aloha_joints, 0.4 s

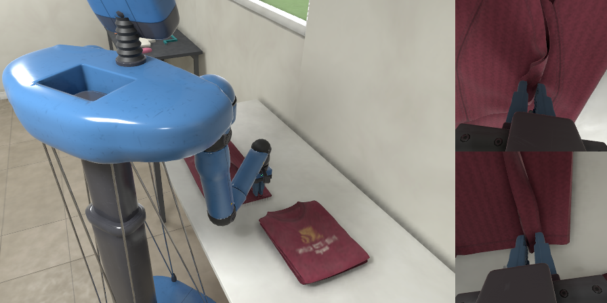R joints -1 4 109 0 -113 -54, 451 -212 33, 0 0 -100, 82 -58 0, 14. L joints 4 42 53 0 -94 -129, 668 256 44, 0 -1 -100, -82 58 -1, 14. Torso joints 662. Base. Camera -647 -686 1050, 72 41 -56, 50 -86 2
[0.070, 0.728, 0.919, 0.006, -1.645, -2.256, 0.15, -0.011, 0.074, 1.897, -0.003, -1.969, -0.943, 0.15, 0.662, 0.000, 0.000, 0.000]

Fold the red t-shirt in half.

[0.074, 0.716, 0.941, 0.006, -1.654, -2.260, 0.28, -0.013, 0.069, 1.902, -0.003, -1.969, -0.941, 0.28, 0.662, 0.000, 0.000, 0.000]
